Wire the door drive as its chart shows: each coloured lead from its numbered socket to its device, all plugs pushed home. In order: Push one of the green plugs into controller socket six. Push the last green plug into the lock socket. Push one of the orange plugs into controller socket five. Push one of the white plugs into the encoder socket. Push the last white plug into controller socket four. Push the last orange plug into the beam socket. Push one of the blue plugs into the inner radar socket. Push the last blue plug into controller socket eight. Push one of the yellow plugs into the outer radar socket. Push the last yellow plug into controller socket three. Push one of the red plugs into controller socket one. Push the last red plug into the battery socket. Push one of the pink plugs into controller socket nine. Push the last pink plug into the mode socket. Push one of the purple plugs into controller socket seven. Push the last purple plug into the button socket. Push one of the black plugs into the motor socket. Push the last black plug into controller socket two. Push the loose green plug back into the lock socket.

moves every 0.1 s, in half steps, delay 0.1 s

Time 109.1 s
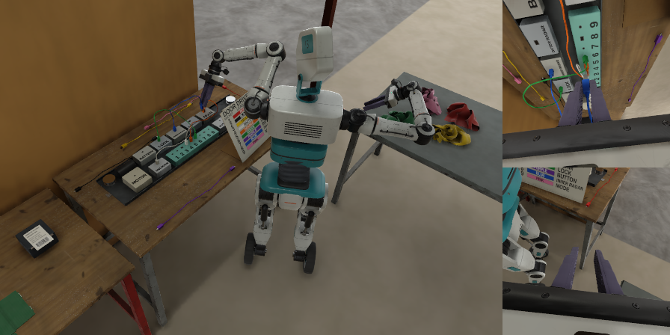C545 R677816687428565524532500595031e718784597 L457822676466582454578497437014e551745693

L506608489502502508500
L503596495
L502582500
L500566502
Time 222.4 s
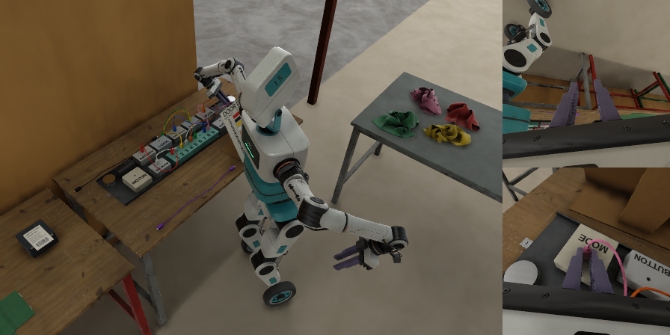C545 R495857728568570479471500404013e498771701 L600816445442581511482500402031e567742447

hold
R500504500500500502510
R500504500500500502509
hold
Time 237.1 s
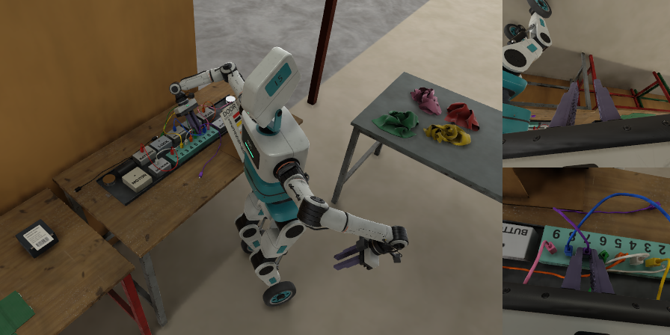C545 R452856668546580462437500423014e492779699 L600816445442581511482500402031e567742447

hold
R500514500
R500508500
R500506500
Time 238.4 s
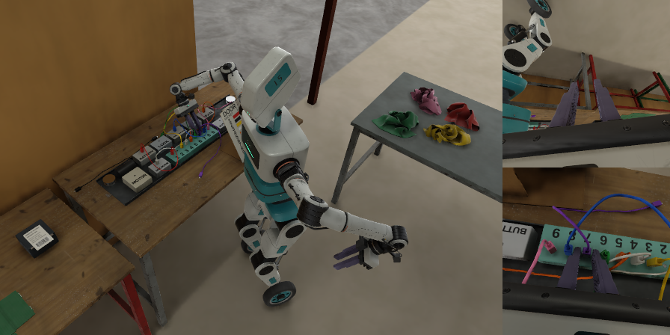C545 R452857668545581463437500423022e492778699 L600816445442581510482500402031e567742447

hold
R487476509
R475452519502502500513
R470432526509506502500
R475420527516514507500
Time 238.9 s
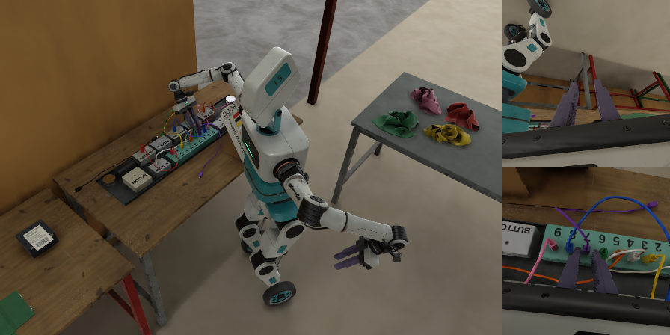C545 R448850670545582463436501423022e492778699 L600816445442581510482500402031e567742447

R478414525527524515500
R482416522534532518500
R483420518536540519500
R482426512536548519500e540474507
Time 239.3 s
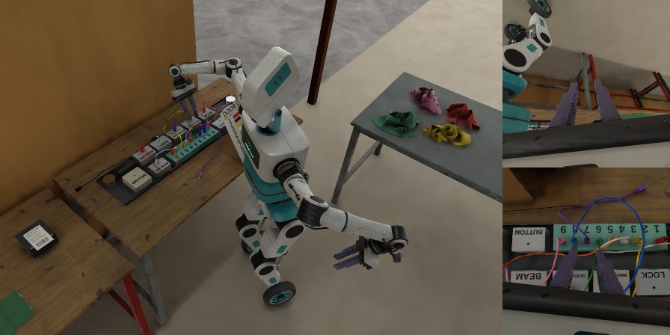C545 R443831676528593475421507439035e500769701 L600816445442581510482500402031e567742447

R484432503532554516500
R487438496525560515500
R492446489521564514500
R494452481514566511500e522464496
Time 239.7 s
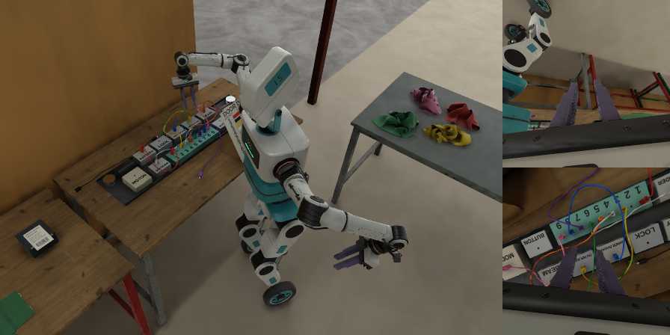C545 R440816676507599490402505479035e507765702 L600816445442581510482499402031e567742447

R499460472510566508500e515462493
R501468465505566505500e507474495
R504474458500568502500e503482495
R509480453496568501500e499484494
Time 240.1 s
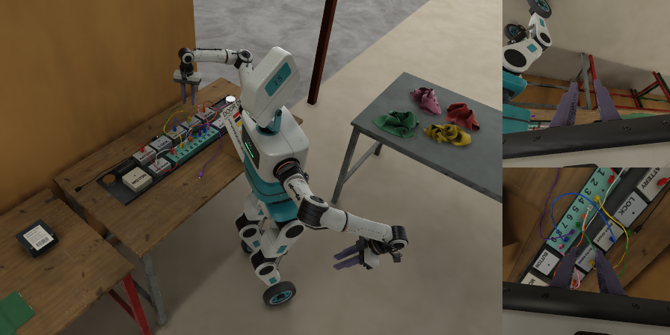C545 R440808669498600496404499529035e509758700 L600816445442581510482500402031e567742447

R514488448493566497500e497486494
R517494442493566493500e493484493
R520500437489566488500e490482492
R524506432489564484500
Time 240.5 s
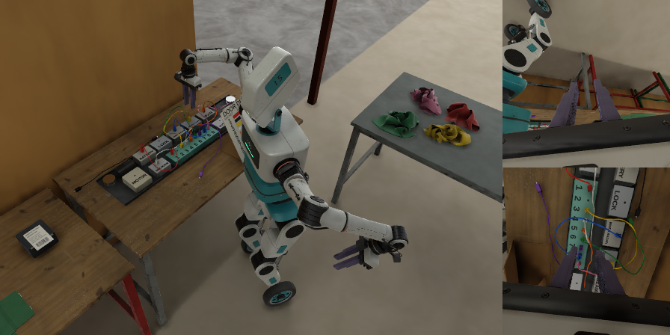C545 R444805657498600493431504572035e507755699 L600816446442581510482500402031e567742447

R527514430488564480500
R529522427488566478500
R531530427487566474500e480496494
R531538427488564470500e477502496
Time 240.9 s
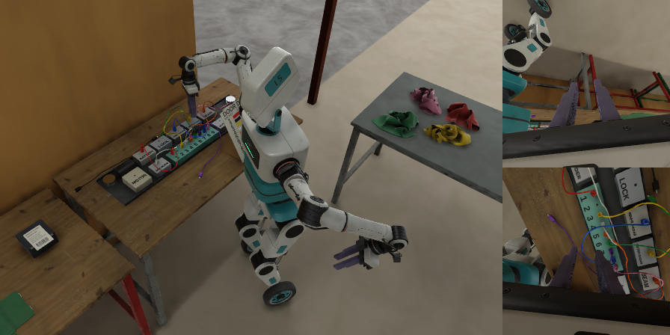C545 R450809642508598484475518595035e504752697 L600816445442581510482500402031e567742447

R529544429488564468500
R529550429487566466500
R526556434489568463500
R523560441488568461500
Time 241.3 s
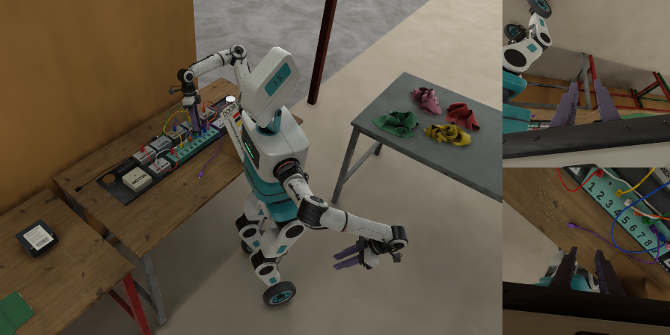C545 R456819626521593469529525593035e499752696 L600816445442581510482500402031e567742447

R518566448487568464500
R512570457487568466500
R506570466488568468500
R501572473488568472500e504496499
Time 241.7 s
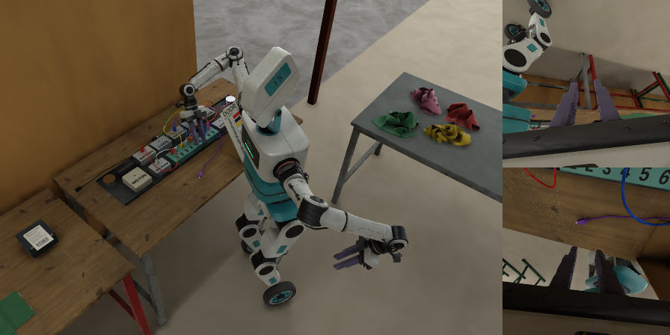C545 R460834615524582449576516563035e498754696 L600816445442581510482500402031e567742447

R496574480487566476500e504498501
R494574489488562478500e501508504
R493570493489554484500e500524508
R493562493492540489500e496534509
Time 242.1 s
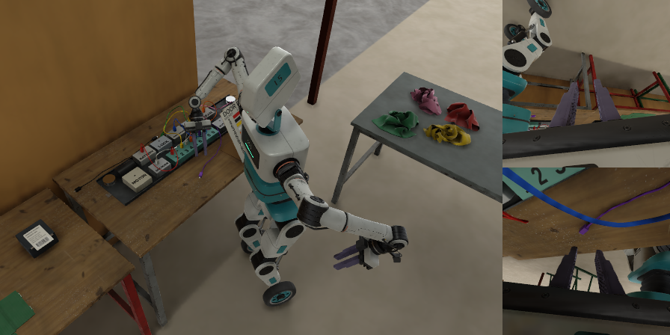C545 R459850612510573433598503519035e498757697 L600816445442581510482500402031e567742447

R497546482495522495500
R500532478
R501516485
R501506496
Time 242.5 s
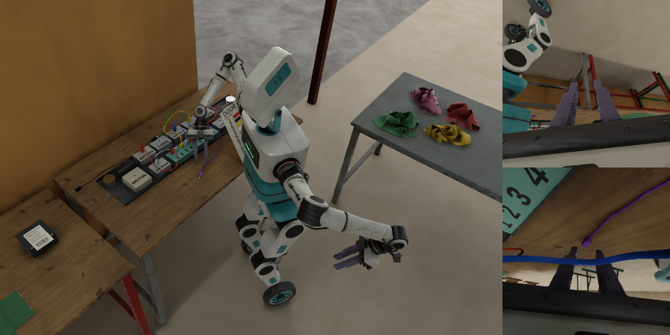C545 R459860608503570429600500504035e495763698 L600816445442581510482500402031e567742447

R500500500500500500500
hold
hold
R501516482500506500500
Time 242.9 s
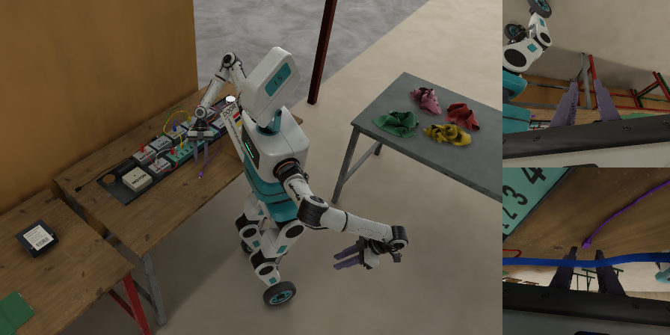C545 R459860608503571429600500504035e495763698 L600816445442581510482500402031e567742447

R501530465500512500500
R501532465500514500500
R499530476500512500500
R501526484
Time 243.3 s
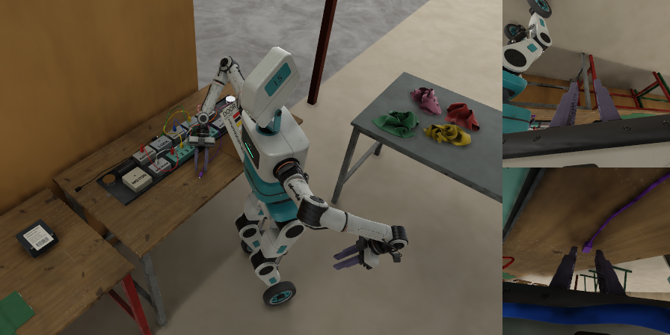C545 R459867601497570429600500495035e490770698 L600816445442581510482500402031e567742447

R498520492500504500500
R500510498
hold
R500502500500500500465
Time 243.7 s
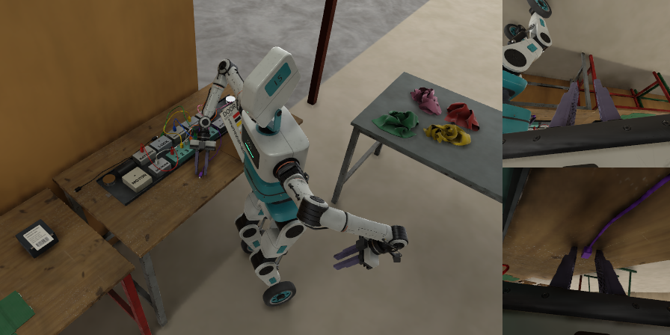C545 R459869600495570429600500493035e489773698 L600816445442581510482500402031e567742447

hold
hold
hold
hold
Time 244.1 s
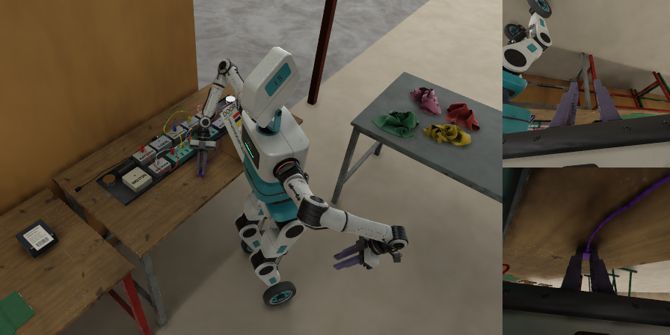C545 R459869600495570429600500493014e489773698 L600816445442581510482500402031e567742447

R502502500
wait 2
R502476500502498500500
R498448500501494504500
R484426501502480520500
R474416501504464534500
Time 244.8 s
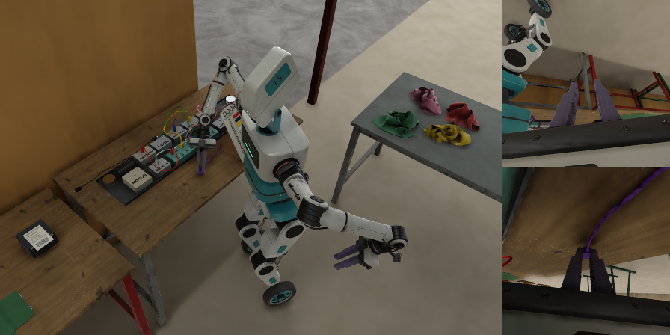C545 R458861600496571430600503497014e492764697 L600816445442581510482500402031e567742447

R474412505505454546500
R480414510506450552500
R483418518506448554500
R486422523506446554500
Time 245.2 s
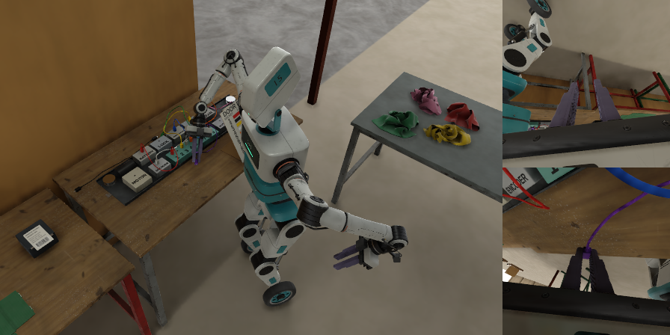C545 R453842602494573432587537532014e502756698 L600816445442581510482500402031e567742447

R488428533508446553500
R492436542510448553500
R493440550512450553500
R495444558514452550500
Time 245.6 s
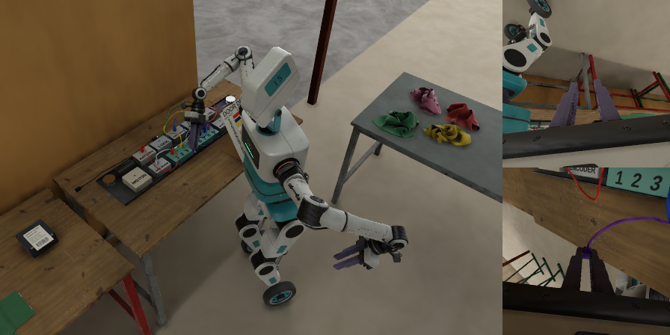C545 R451827610491574434547562563014e515755700 L600816445442581510482500402031e567742447

R497450568515452548500
R498454576517452546500
R502458585519452543500
R507462590520454541500
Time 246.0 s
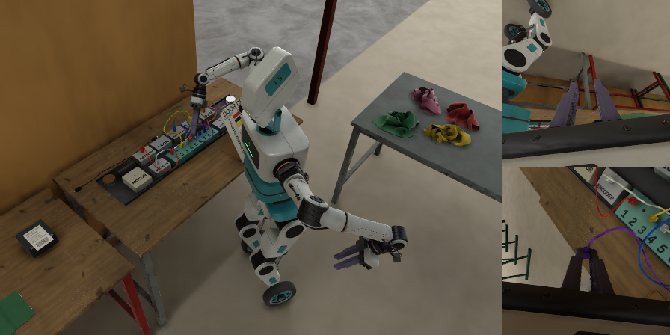C545 R450816626486578439497562579014e529758700 L600816445442581510482500402031e567742447

R510466596519454535500
R515472601518454529500
R520476604517452523500e518514501
R522478606516452519500
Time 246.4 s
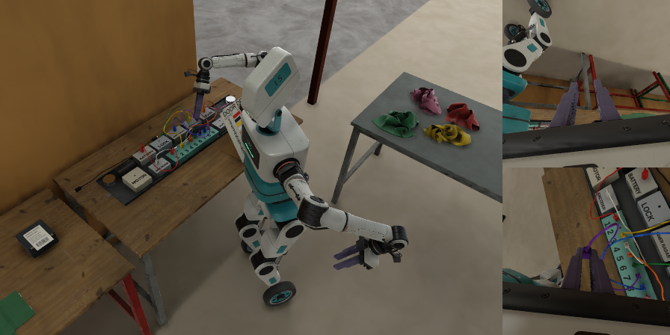C545 R453808647486581444455545577014e537762700 L600816445442581510482500402031e567742447

R526482605513450516500
R530488604509450513500
R534494599504452509500
R535500595500452508500
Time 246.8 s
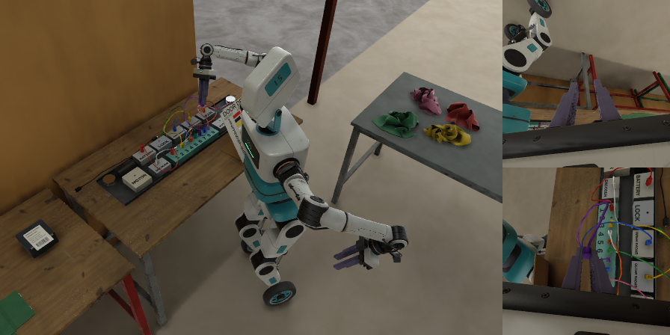C545 R460804670496584446424533557014e535766702 L600816445442581511482500402031e567742447

R535506585495454507500e476492503
R533514577491458508500e481476498
R532524569489462508500e481478498
R531532563488466512500e480484500
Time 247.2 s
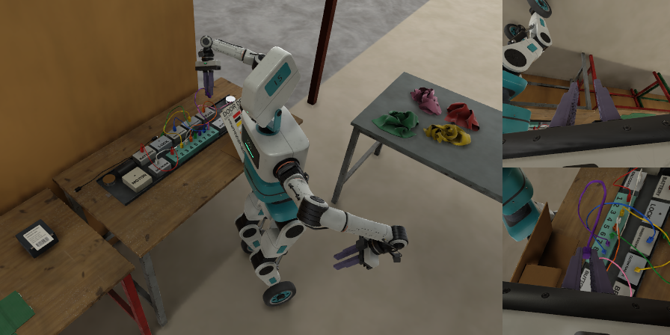C545 R467806688509580441408529526014e530764702 L600816445442581511482500402031e567742447

R527550558487468517500e484488499
R526566548484472521500e489510504
R523582534485476525500e496530509
R520594521487480527500
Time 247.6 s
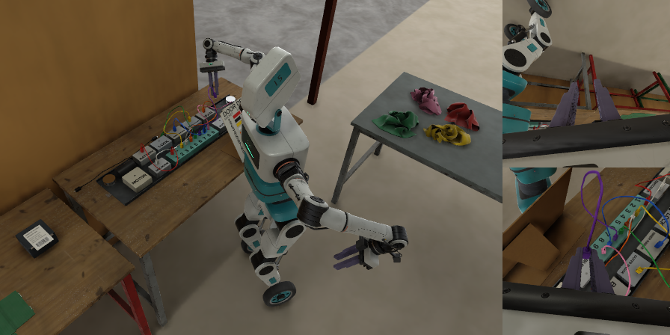C545 R474818699512574434401517502014e528766703 L600816445442581511482500402031e567742447

R520598506490484524500
R520596496496490519500
R513590495498494511500
R504580499
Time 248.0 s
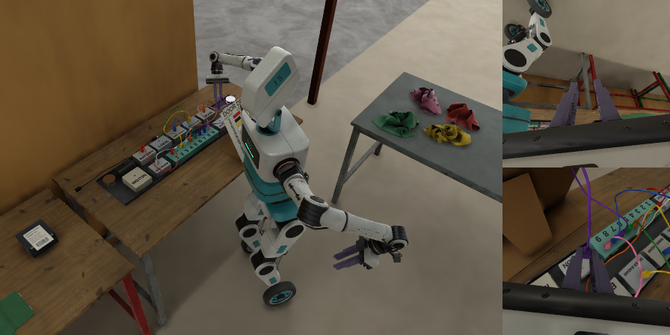C545 R478839700507570429400501491014e531775704 L600816445442581511482500402031e567742447

R498564500502500500500
R500546502
R502522502
R500506500
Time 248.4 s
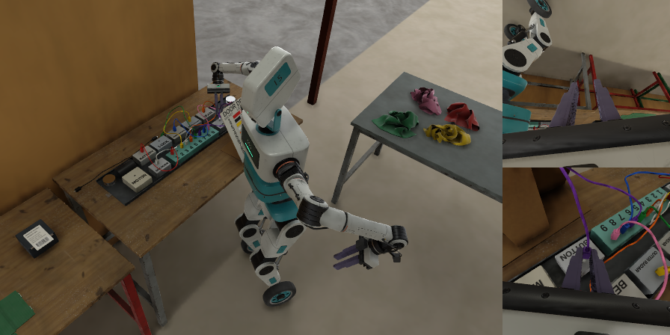C545 R478852700507570429400500490014e528778704 L600816445442581511482500402031e567742447

hold
hold
hold
R500506500
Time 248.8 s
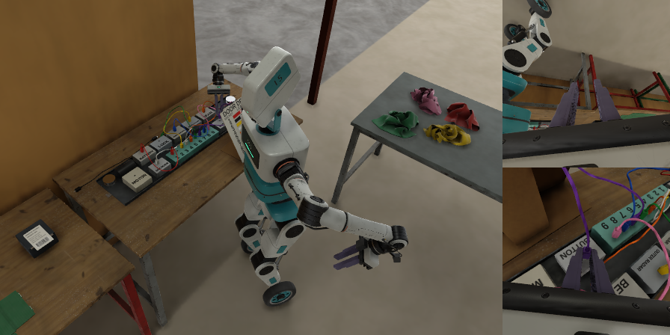C545 R478852700507571430400500490014e528778704 L600816445442581510482500402031e567742447

R500512500
R498514500
R498514500
R500516500
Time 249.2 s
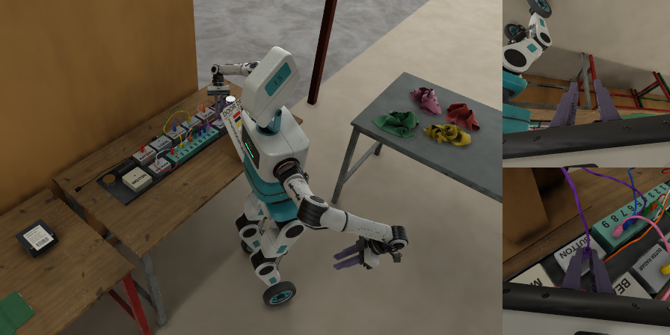C545 R478854700507570429400500490014e527779704 L600816445442581510482500402031e567742447

R500516502
R500514502
hold
hold
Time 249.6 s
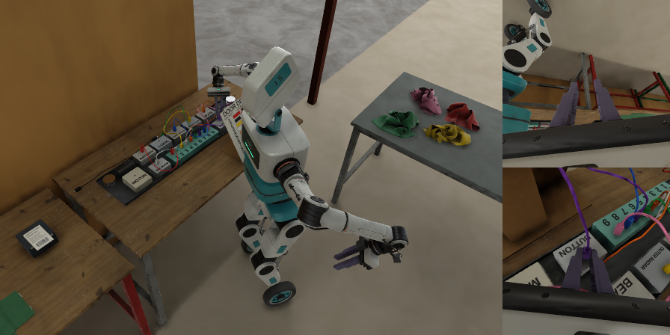C545 R478856700507570429400500490014e526780704 L600816445442581511482500402031e567742447

hold
R500516500
R500524500
R500522500
R500520500
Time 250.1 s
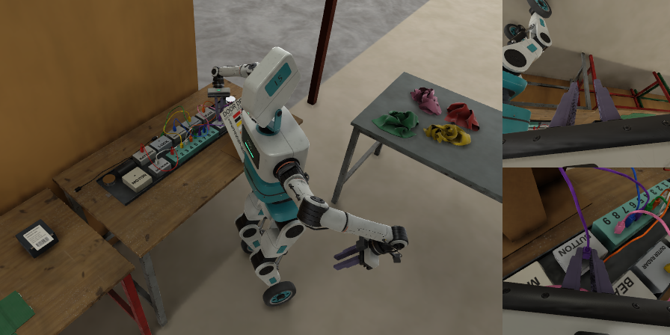C545 R478857700507569428400500490014e525780704 L600816445442581511482500402031e567742447

R500514500
R500506500
R500504500
hold
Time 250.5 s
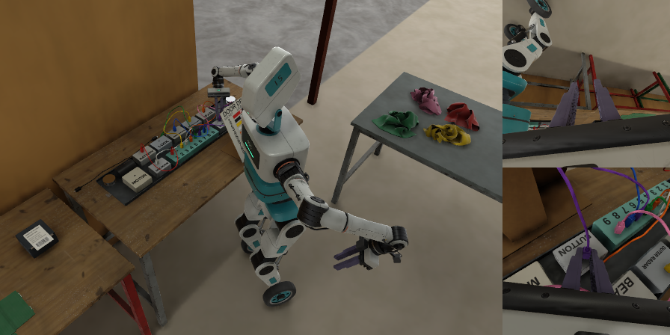C545 R478857700507570429400500490014e526780704 L600816445442581510482500402031e567742447

hold
R500504500502500500510
R500504500502500500508
hold
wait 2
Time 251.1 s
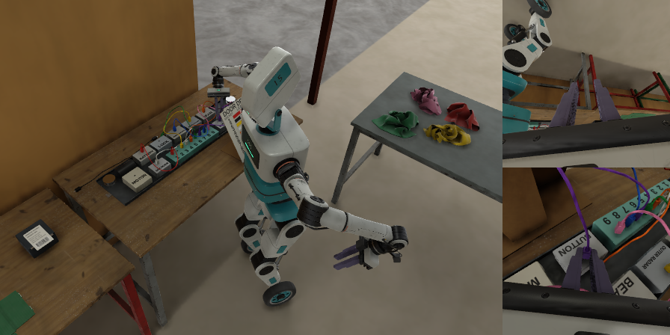C545 R478857700507570429400500490022e526780704 L600816445442581510482500402031e567742447

hold
R500500500
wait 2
R499470504
R498440511500502502509
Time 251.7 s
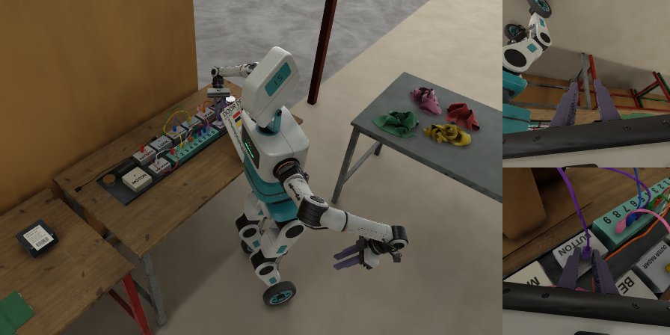C545 R478857700507571430400500490022e527779704 L600816445442581510482500402031e567742447

R496424519509510504500
R489418527516522507500e553458488
R478416535523536502500
R465418541525548493500
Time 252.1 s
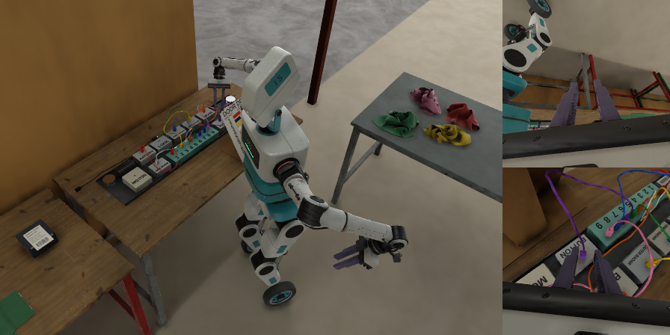C545 R476840705497577436400497502031e537770702 L600816445442581510482499402031e567742447

R455420539521552482500
R448420528511548471500
R444420507504540469500
R442420485503532473500e442454495
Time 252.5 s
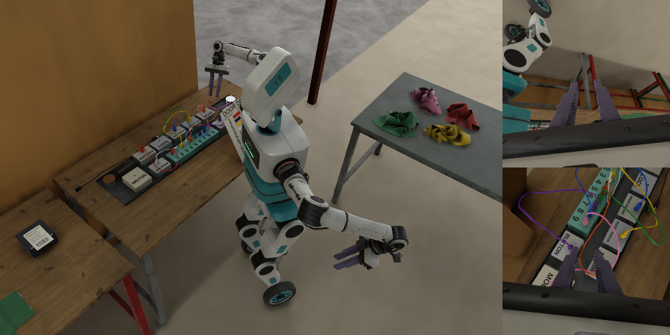C545 R466822712489586451408510538031e532760701 L600816445442581510482500402031e567742447

R443422458502524479500
R444428433502516487500
R451440414501510496500
R456448400501508504500
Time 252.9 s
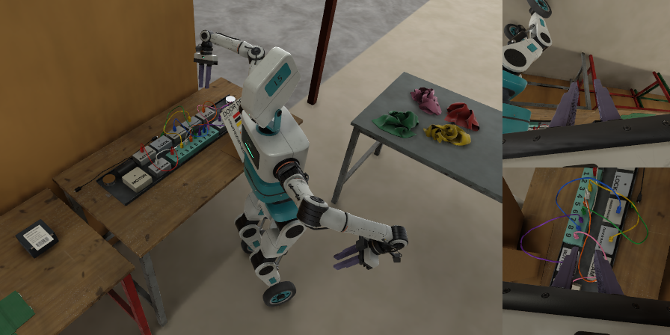C545 R453805702493589455418521553031e525751698 L600816445442581510482500402031e567742447

R460458390500506510500e520474488
R465466384500504512500e520482490
R471474379501502514500e516508501
R473478379499500516500
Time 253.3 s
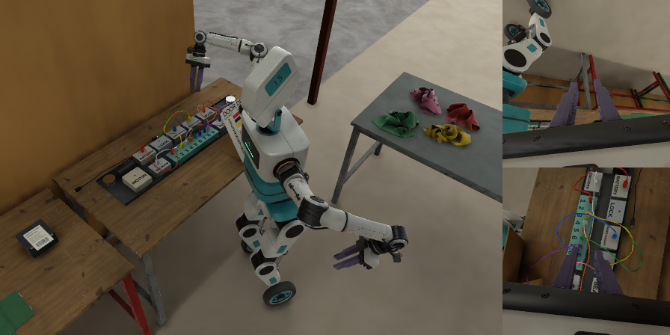C545 R445796677486589457419514557031e529748697 L600816445442581510482500402031e567742447

R474480377499500515500
R474482375501500514500
R474484375500498512500e477482494
R474484379498498511500e466474490
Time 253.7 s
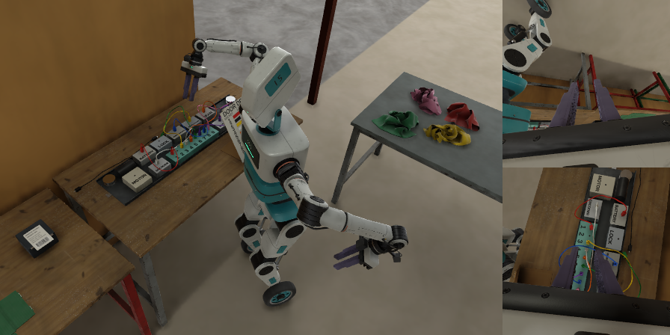C545 R440792650477588459418504557031e526746696 L600816445442581510482500402031e567742447

R477486390498500509500
R480488408497500507500
R485490432
R489492455
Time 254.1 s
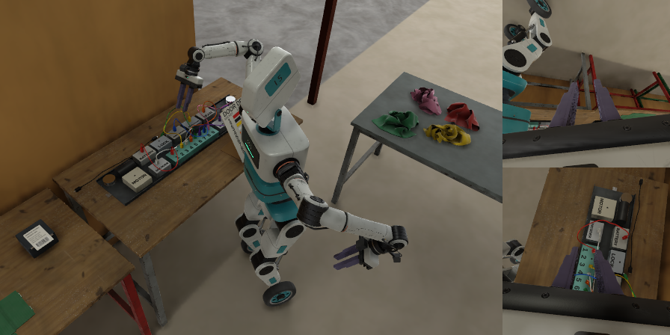C545 R435789628472587460418500557031e517740693 L600816445442581510482500402031e567742447

R494496479
hold
R500500500
R500500500
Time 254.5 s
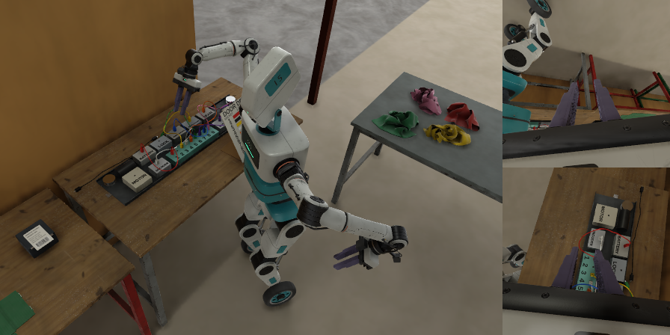C545 R434789624472587459418500557031e516739692 L600816445442581510482500402031e567742447

B500500499
B501500495
B502500487
B502500477
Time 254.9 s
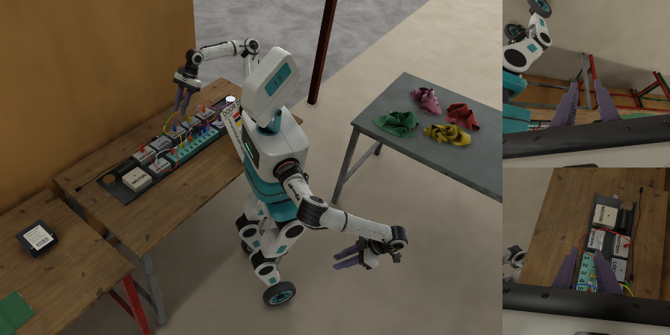C545 R435788625472587459418500557031e518740693 L598816445442581511481500402031e564742447

L498500500 B503500468
R500500502 L498500500 B504500460
B505500452
L498500498 B506500444
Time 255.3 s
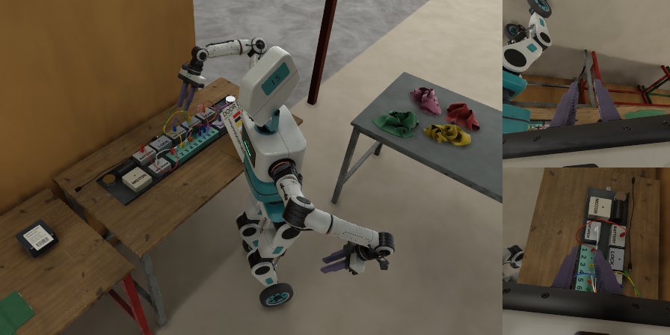C545 R439789637467587462425500566031e531740696 L583816440444581517470500405031e547742446

B507499437
R500500502 B508499432
B508499428
B508500425
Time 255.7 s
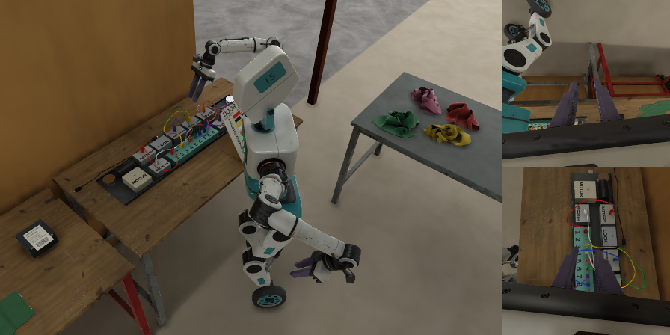C545 R451789658460586469439501579031e553740697 L552816436448581528452500412031e517742449

R502500500 L500500500 B508500422
B508499420
B509499420
B509499421
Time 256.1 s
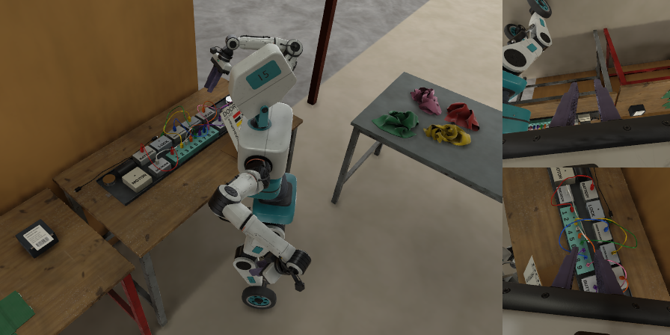C545 R470788679454586480460500592031e579740692 L515816439457581540432500426031e484742461

B508500423
L500500500 B507500426
B507500431
B507499436
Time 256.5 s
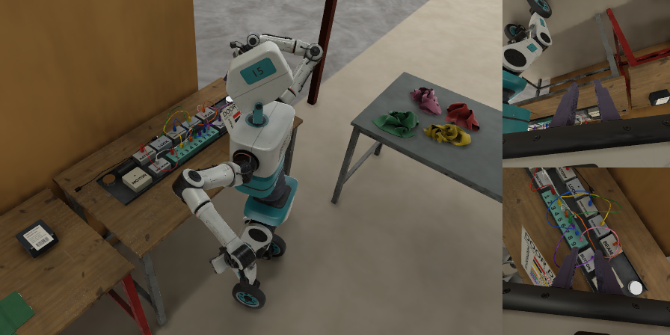C545 R493788694451586491482501598031e602740682 L481816451467581549417500444031e457742478

B507499442
B506500449
B504500457
R498500498 L502500498 B503500465
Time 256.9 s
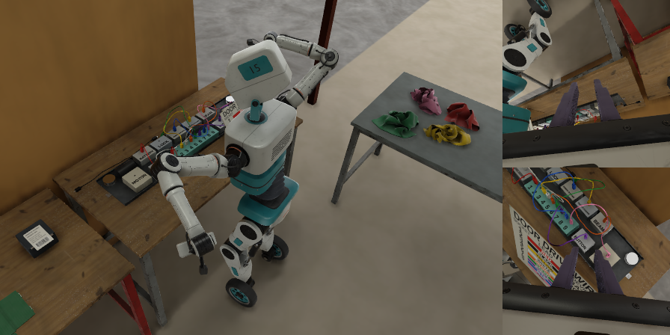C545 R512789702450586499499501600031e616740673 L459816464476581553409500459031e440742494

B503500473
B502500483
R498500500 L502500498 B501500492
B500500495
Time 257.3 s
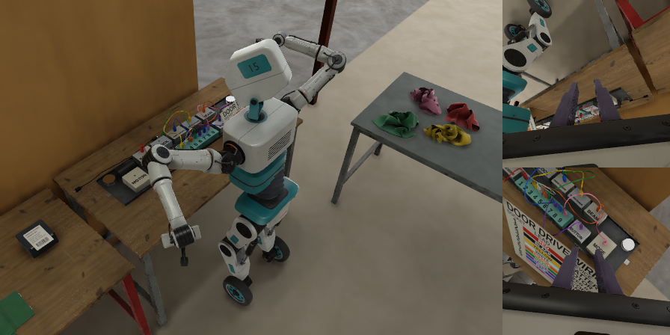C545 R520789704450587503507501600031e620740669 L450816471480581555406500466031e435742500

R500498498 B499500489
Re497492494 B498500480
L498500502 B497500470
R502500500 B496500461
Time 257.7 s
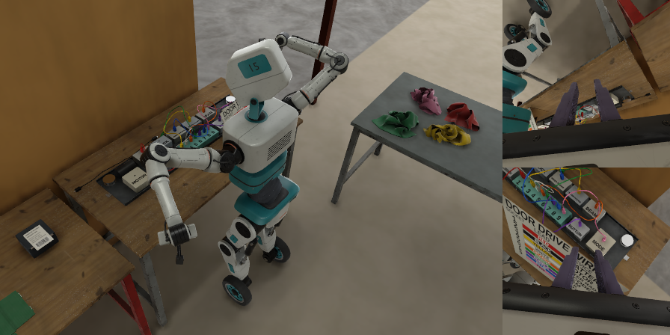C545 R525788705450587505511500599031e625739663 L446816474482581556405500470031e431742506

B495500452
L500500500 B494500445
R502500500 B494500439
B493501434
